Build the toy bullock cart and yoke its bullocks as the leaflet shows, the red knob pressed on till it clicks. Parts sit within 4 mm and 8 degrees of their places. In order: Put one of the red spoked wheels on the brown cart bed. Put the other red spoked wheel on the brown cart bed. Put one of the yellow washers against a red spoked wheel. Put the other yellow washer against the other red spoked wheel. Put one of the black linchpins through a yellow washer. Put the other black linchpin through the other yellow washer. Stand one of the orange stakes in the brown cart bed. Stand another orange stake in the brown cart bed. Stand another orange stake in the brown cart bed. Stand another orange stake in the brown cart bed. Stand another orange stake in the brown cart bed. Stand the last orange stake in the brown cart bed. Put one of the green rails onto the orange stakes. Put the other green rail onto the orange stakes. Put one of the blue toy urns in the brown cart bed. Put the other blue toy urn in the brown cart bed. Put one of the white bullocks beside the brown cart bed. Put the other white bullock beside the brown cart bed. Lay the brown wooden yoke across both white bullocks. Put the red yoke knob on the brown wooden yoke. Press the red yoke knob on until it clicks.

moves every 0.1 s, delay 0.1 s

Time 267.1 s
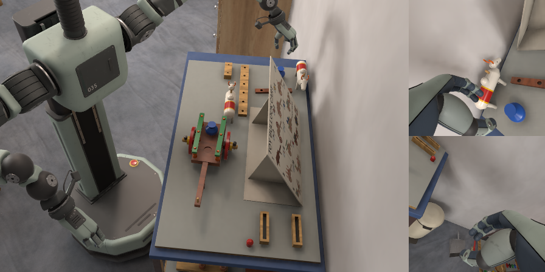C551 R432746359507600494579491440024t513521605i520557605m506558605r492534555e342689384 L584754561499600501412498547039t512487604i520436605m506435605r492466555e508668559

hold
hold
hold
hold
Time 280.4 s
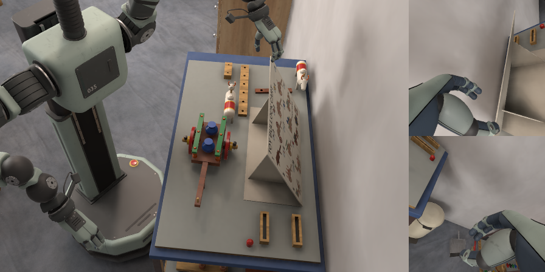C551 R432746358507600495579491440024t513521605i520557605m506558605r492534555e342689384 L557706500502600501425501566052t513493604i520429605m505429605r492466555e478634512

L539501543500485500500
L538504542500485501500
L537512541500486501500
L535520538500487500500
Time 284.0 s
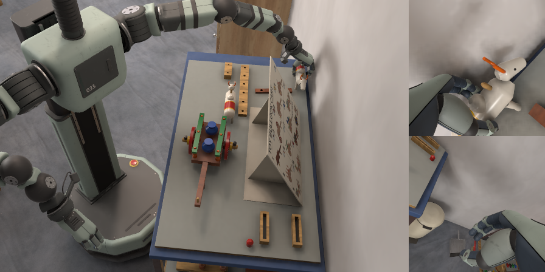C551 R431746359507600495579491440024t513521605i520557605m506558605r492534555e343689384 L605776550500600500400500509037t512491605i520441605m505441605r492466555e522694539

Lt500498500i500501500m501498500
Lt501493499i500501499m500502499
L504500496t501488499i499503499m500504499r500500498
Lt501485499i499505499
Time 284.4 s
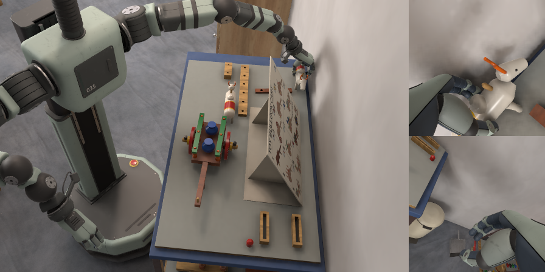C551 R431746359507600495579491440024t513521605i520557605m506558605r492534555e343689384 L605776550500600500400500509035t513491604i520442605m505444605r492466555e522694539

Lr500500497
Lt500486498
Lr500500498
Lt499487498r500500498
hold
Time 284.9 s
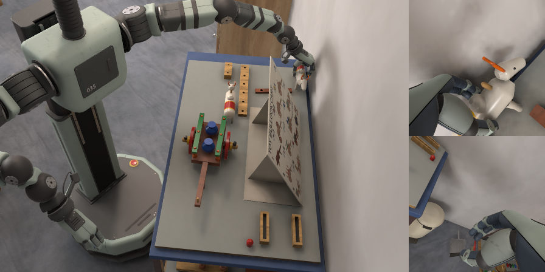C551 R432746359507600495579491440024t513521605i520557605m506558605r492534555e343689384 L605776550499600500400499509035t513490604i520442605m505444606r492466552e522695539

L501498497i500504499m501503498r500500498
L497492497
L489484498r500500498
L474477500
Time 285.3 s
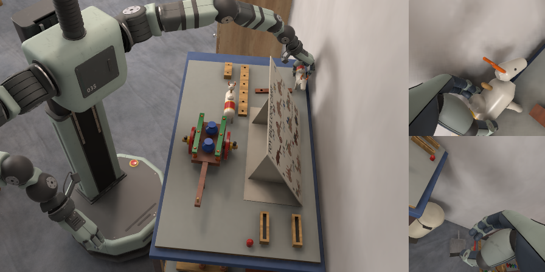C551 R432746359506600495579492440024t513521605i520557605m506558605r492534555e342689384 L605775549499600500400499510035t512490604i520442605m505443605r492466549e522690538

L458473504500501501500
L448470507t501488499m499506498r500499499
L446470508
L446471505500501500500
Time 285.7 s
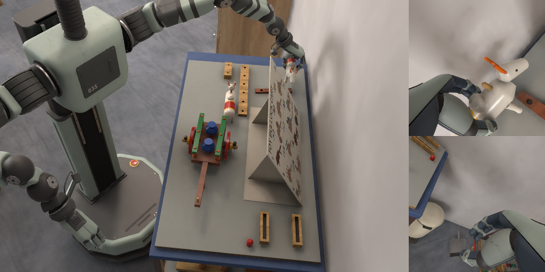C551 R432746359507600495579491440024t513521605i520557605m506558605r492534555e342690384 L588765552498600500401498510035t512489604i520442605m505442605r492465548e516669535

L447472500
L450474489t502488499r499499499
L454476476
L462480462
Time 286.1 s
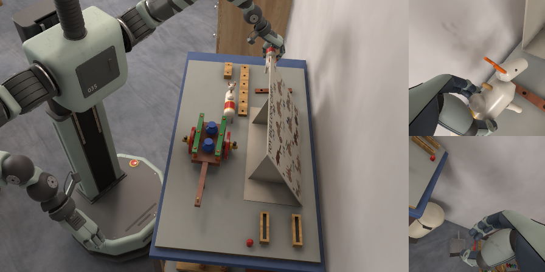C551 R432746359506600494579491440024t513521605i520557605m506558605r492534555e342689384 L568754550499600500401499511035t512489604i520442605m505442605r491464547e505652528

L469484452500501501500
L476488447
L479490446500501500500
L480490445500501500500e473492452
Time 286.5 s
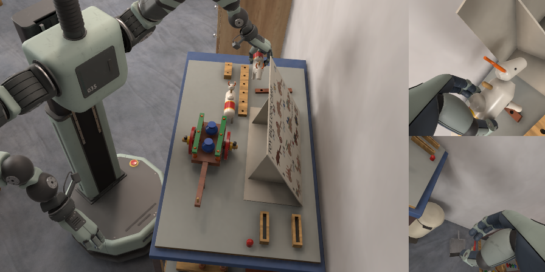C551 R432746358506600495579492440024t513521605i520557605m506558605r492534555e342689384 L555748531498600501401498512035t513489604i520441605m505442605r491464547e495644512

L479490445e469495451
L479490446500501501500e466498453
L480490445e463500457
L480491445e461499467
